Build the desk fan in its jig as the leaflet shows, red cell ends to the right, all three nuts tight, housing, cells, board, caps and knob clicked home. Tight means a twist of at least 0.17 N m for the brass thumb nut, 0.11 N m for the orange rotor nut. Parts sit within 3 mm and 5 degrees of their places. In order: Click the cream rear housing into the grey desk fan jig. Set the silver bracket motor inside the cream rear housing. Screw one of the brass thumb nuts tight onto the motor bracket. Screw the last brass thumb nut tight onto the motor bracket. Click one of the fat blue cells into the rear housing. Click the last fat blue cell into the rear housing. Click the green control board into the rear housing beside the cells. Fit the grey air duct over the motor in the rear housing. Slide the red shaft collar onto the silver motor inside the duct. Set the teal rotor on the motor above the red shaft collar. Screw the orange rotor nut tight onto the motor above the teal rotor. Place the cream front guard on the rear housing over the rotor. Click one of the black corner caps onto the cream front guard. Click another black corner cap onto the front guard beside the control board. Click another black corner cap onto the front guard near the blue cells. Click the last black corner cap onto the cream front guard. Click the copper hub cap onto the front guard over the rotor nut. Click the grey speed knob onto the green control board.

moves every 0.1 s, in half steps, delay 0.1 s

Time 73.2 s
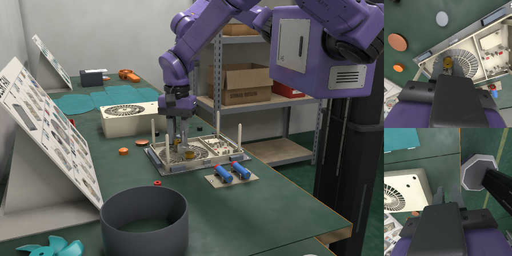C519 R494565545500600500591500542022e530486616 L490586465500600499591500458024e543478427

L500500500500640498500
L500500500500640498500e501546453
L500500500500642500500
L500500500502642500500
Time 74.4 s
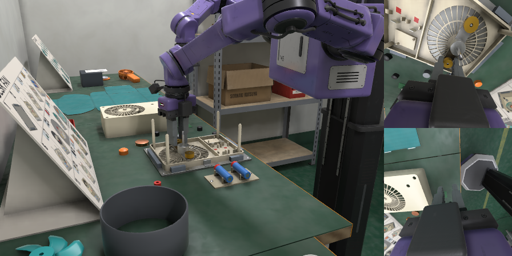C519 R494565545500600500591500542022e530486616 L490586465500600500421500439024e543496410

L500500500500500500510
L500500500500500500507
L500500502500496500500
L500498502500462500500
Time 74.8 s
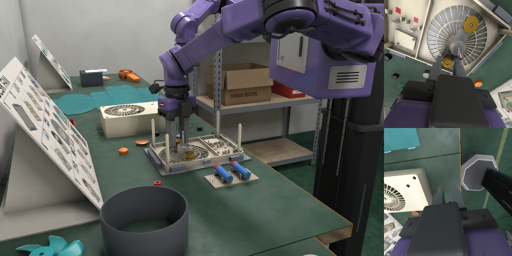C519 R494565544500600500591500542022e530486616 L490586465500600500421500438031e543496410

L500498500500416500500e500480510
L500500500500380500500
L500500500500366500500
L500500500500362500500
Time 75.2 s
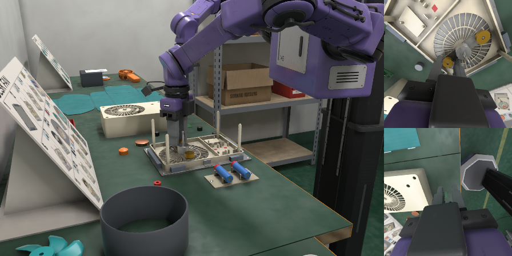C519 R494565544500600500591500542022e530486616 L490586465500600500469500405031e543492413

L500498500500360500500e499458531
L502500500500360500500
L502498500500360500500
L500500498500360500500
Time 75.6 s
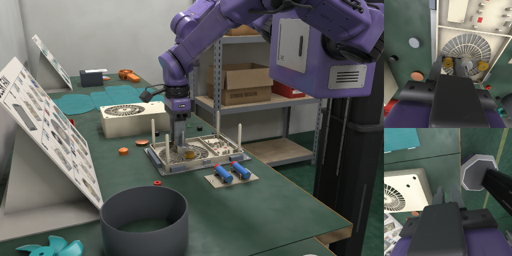C519 R494565544500600500591500542022e530486616 L490586465500600500550500413031e543484419

L500500500500360500500e502460546
L500500500500362500500
L502498500500362500500
L500498498500362500500
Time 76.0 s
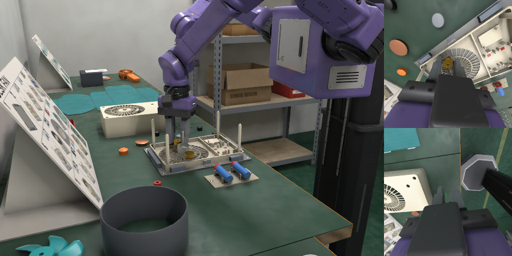C519 R494565545500600500591500542022e530486616 L490586465500600500598500479031e543477427

L500500500498360500500
L500500500500360498500e501472558
L500500500500362500500
L500498498500362500500
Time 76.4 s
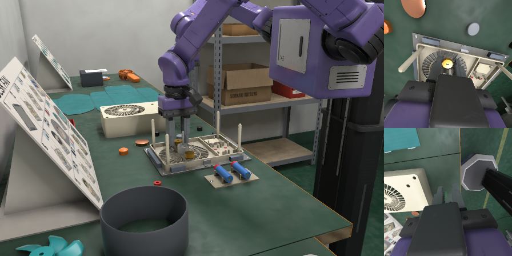C519 R494565545500600500591500542022e530486616 L490586465500600500581500559031e543472438

L500500500500362500500
L500500500500360500500
L500500500500362500500
L500500500500362500500
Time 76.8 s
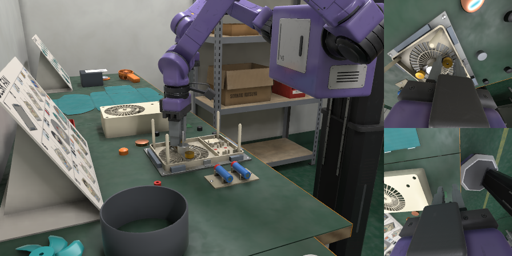C519 R494565545500600500591500542022e530486616 L490586465500600500511500599031e544469450

L500500500500364500500
L500498500500398500500
L500498500500444500495
hold
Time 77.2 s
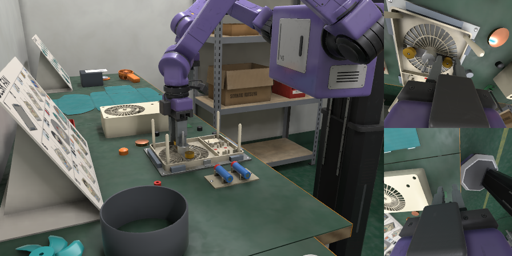C519 R494565545500600500591500542022e530486616 L490585465500600500449500586028e546468458

L500500498500498500495
L500500500500500500495
hold
L500500500500500500495
L500500500500500500495
L500500500500500500504
L500500500500504500500
L500500500500540500500
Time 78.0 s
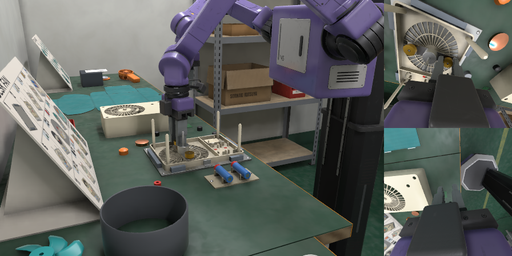C519 R494565545500600500591500542022e530486616 L490585465500600500447500585024e546468458

L500500500500584500500
L500500500500622500500e491506439
L500500500500636498500
L500500500500640498500
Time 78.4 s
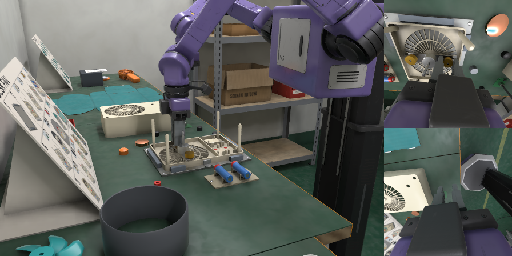C519 R494565545500600500591500542022e530486616 L490585465500600499495501600024e545469450

L500500502502640498500
L500500502502642500500
L500500502502642500500
L500500502502642500500
